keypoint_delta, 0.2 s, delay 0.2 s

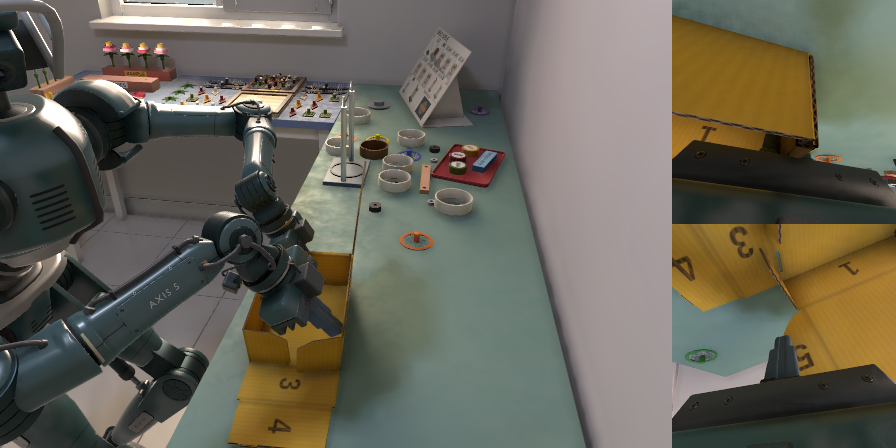R -7 526 591, 60 80 10, 11 -21 97, 0. L -43 632 862, 51 86 -5, 10 0 100, 9. Base. Camera 1415, 0 51 86, 100 0 0

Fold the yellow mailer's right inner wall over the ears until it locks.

R508502500499500495500499504 L498515501505496495505496504
